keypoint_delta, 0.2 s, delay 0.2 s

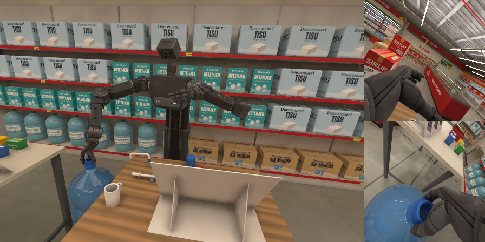R -513 559 871, 25 97 -7, -93 26 24, 58, tips 14 5 105, 21 75 105, 6 76 105, -8 36 47, -19 35 43. L -43 123 779, -97 17 -19, -17 13 98, 81, tips 13 10 103, 18 -89 104, 3 -89 105, -11 -90 102, -24 -88 86. Base. Camera 574, 1 30 95, 100 -5 0

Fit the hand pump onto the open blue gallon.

R501498487512497563488503492t499493500i499507500m500507500r500500503l500499501 L500500500501500500501500500 B500500500
